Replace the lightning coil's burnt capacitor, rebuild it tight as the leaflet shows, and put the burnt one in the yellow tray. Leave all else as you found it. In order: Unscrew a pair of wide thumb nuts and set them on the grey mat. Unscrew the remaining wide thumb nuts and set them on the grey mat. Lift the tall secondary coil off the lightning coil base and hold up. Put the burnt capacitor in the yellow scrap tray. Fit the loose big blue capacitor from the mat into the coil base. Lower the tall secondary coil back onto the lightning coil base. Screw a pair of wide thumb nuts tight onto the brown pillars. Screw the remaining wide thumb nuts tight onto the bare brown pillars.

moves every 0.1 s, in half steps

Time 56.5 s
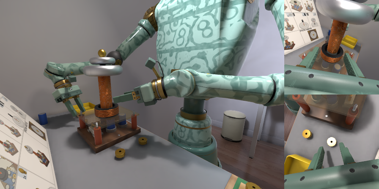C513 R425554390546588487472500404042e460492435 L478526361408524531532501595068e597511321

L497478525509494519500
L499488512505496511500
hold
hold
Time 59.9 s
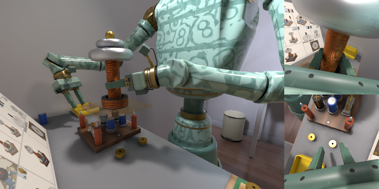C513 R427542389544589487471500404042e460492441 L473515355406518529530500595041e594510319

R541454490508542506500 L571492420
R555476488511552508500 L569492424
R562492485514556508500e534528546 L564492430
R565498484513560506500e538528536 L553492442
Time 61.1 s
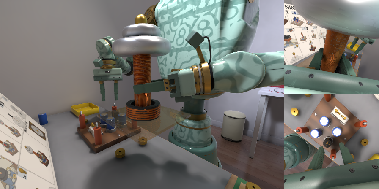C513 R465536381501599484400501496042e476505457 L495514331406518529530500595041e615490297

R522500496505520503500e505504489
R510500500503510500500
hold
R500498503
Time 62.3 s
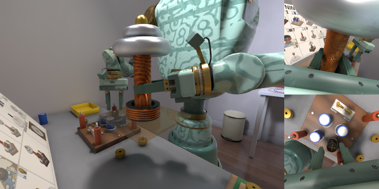C513 R468546380500599486400500505042e482508457 L495514331406517529530500595041e615490298

R500536503
R502526501499500502492
R502514501
R502504501500500500492
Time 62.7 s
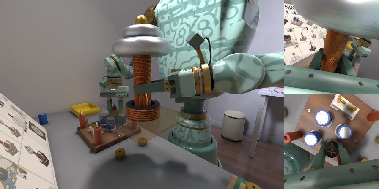C513 R468554381499599486400500505034e484508458 L495514331406517529530500595041e615490298

hold
R502500501500500500492
hold
R502500501500500500492
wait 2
R502490501500500500490e502502497
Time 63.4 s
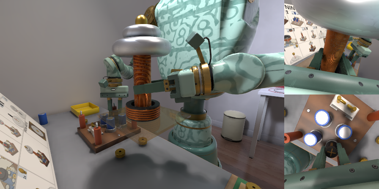C513 R468554381499599486400500505029e484508458 L495514331406517529530500595041e615490298

R502478501e501502496
R502458501
R502440501
R500418503
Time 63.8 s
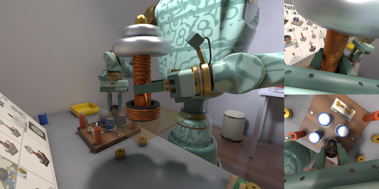C513 R468546381499599486400499505029e482508458 L495514331406517529530500595041e615490298

R493408507501502498500
R466434530501516498500
R438468557501532498500e473476545
R422496572500540500500e497484559
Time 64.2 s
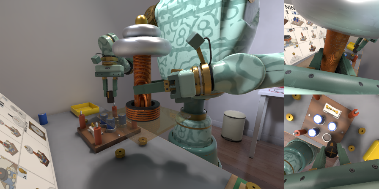C513 R463532385498599486401500514029e474503461 L495514331406517529530500595041e615490298

R415514579500542500500e508486562
R414520581502544501500e511488557
R416522578500544503500e510488549
R415522579499544502500e509488543
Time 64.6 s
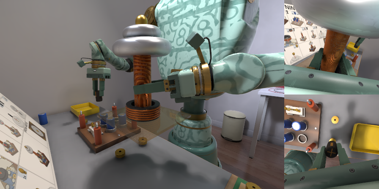C513 R442536404493599488413500549029e476500474 L495514331406517529530500595041e615490298

R415520579500542500500e507488532
R421520574502538501500e504490522
R431518566502536501500e501492516
R451512549500526503500e499496509
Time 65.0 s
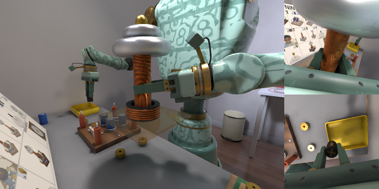C513 R427540418491599490429500570029e477498479 L495514331406517529530500595041e615490298

R468506531500516503500e499498504
R484502516500508500500
hold
hold
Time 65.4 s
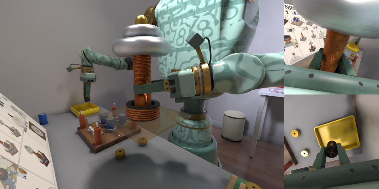C513 R420542425489599491437500578029e477497480 L495514331406517529530500595041e615490298

hold
R503512500
R503526500502500501500
R502542501
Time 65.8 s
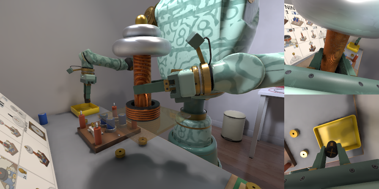C513 R420545424489599492437500578029e477498479 L495514331406517529530500595041e615490298

R502552501
R502548501
R500540500
R500526500
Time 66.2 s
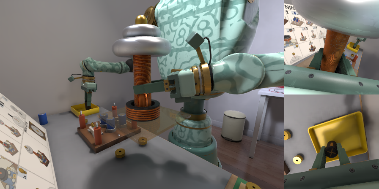C513 R420555424489599492437500578029e480501477 L495514331406517529530500595041e615490298

R502516501
hold
hold
hold
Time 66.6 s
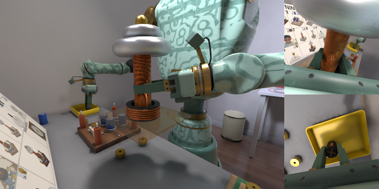C513 R420557424489599492437499578029e480501477 L495514331406517529530500595041e615490298

R500500500500500500514
hold
hold
hold
R502496501
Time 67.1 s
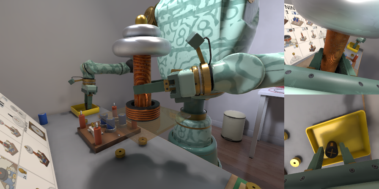C513 R420558424489599492437499578043e480501476 L495514331406517529530500595041e615490298

R502484501
R500468500
R495442497
R485426490499500502500e477486498
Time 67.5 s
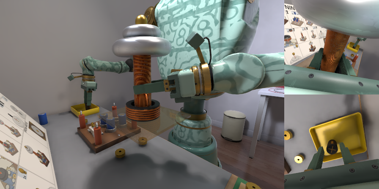C513 R420550424489599492437499578043e479500478 L495514331406517529530500595041e615490298

R458442463491496509500e471494472
R429470438485492514500e468502448
R415486426483490517500
R413494422482490519500
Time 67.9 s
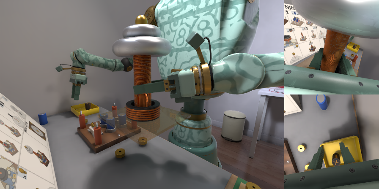C513 R406542412481597482433500575043e471499468 L495514331406517529530500595041e615490298

R415496423483492520500
R415496426485492518500
R422496430486492517500
R431496439486494517500
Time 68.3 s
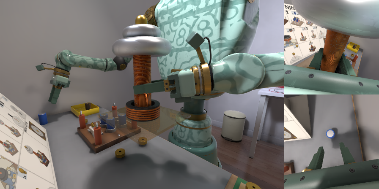C513 R388542396471591470429501570043e463496453 L495514331406517529530500595041e615490298

R449496454488494514500
R469498471493496510500
R485498487
hold
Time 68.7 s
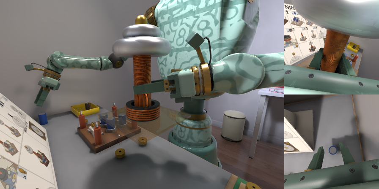C513 R380541388466587464427500568043e460493446 L495514331406517529530500595041e615490298

hold
hold
R503512502
R505526503
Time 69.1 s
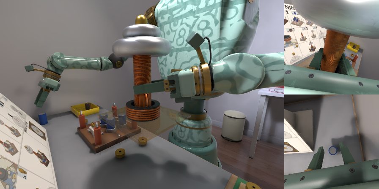C513 R380543388466587464427499568043e460493446 L495514331406517529530500595041e615490298

R508538503
R508546503
R505546503
R503540502
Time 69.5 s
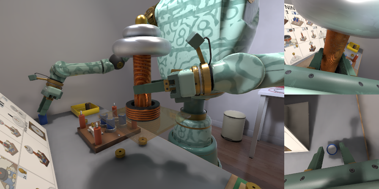C513 R381554389466587464427499568043e461494445 L495514331406517529530500595041e615490298

R502532501
R502524501499500502492
R502512501
R502504501500500500492
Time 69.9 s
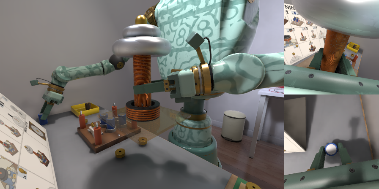C513 R381558389465586463427499568030e462495443 L495514331406517529530500595041e615490298

hold
R502498501500500500492
hold
R502498501500500500492
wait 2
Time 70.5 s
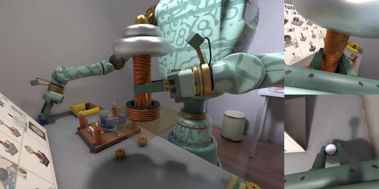C513 R381558389466587464427499568029e462494443 L495514331406517529530500595041e615490298

R500484500500500500490
R500466500
R500440503
R504418501
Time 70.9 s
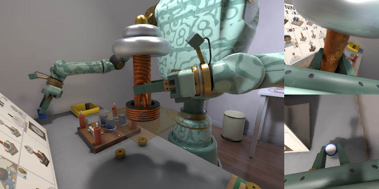C513 R381548389465586464427499568029e462495446 L495514331406517529530500595041e615490298

R521406498498498499500
R544412497498494499500
R575438491500486500500
R599468489500478500500
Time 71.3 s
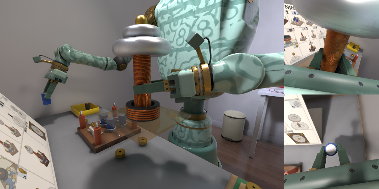C513 R393533387468586461422499563029e464496453 L495514331406517529530500595041e615490298

R612488486500474497500
R614498487500474497500e545526537
R615500486500476500500
R617500487500476500500
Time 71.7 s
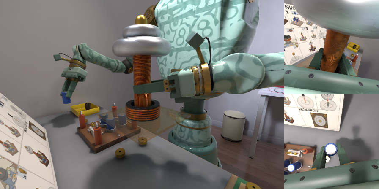C513 R418532384475586456412499548029e474502462 L495514331406517529530500595041e615490298

R617500487500476497500
R615500486500476497500
R614500487501476498500
R617500487501476498500e539514518
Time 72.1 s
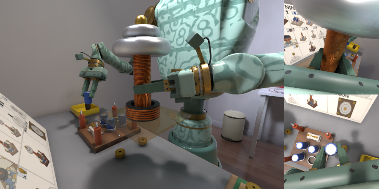C513 R443532382484587453405499531029e482505469 L495514331406517529530500595041e615490298

R617500487498476499500e540516513
R611502488498478499500e538514512
R595518491501480498500e539512508
R573532493501484498500
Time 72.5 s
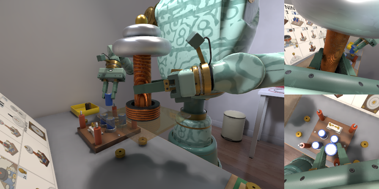C513 R465534379492587451401500516029e490508471 L495514331406517529530500595041e615490298

R542536496
R513532499
R502518501
R502504501
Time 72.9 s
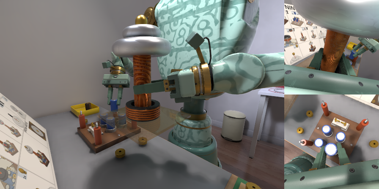C513 R468540379493587451401500514029e495509472 L495514331406517529530500595041e615490298

hold
hold
R500512500
R500528500
R500540500
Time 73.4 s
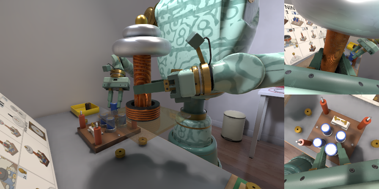C513 R468544379493587451401500514029e496509472 L495514331406517529530500595041e615490298

R500544500499498502500
R502538501
R500524503
R500522503
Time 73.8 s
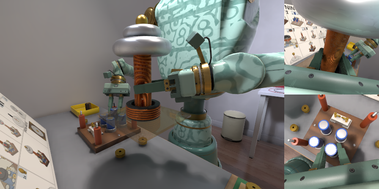C513 R468550379493586449401500514029e498509473 L495514331406517529530500595041e615490298

R500530503
R500538503
R500546503
R502552501 L497496498
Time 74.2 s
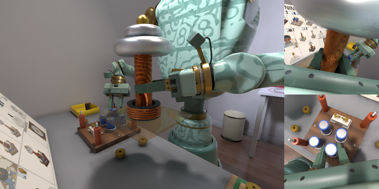C513 R468550379493584446401500514029e498509475 L496514331406517529530500595041e615489298

R502558501
R497502498500500500500 L495500497
L495500497
hold
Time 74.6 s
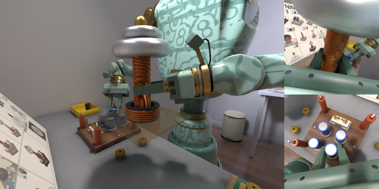C513 R467550378493584446401500514029e497509475 L495514331406517529530500595041e615490298

hold
hold
hold
hold
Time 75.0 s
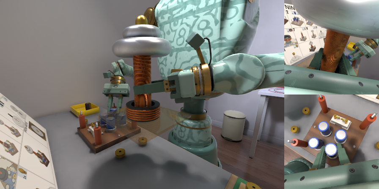C513 R467550378492584446401500514029e498509475 L495514331406517529530500595041e615490298

hold
R500502503
R500500503
R502496504504500498500
R504496508507500497500
R505496511508500499500
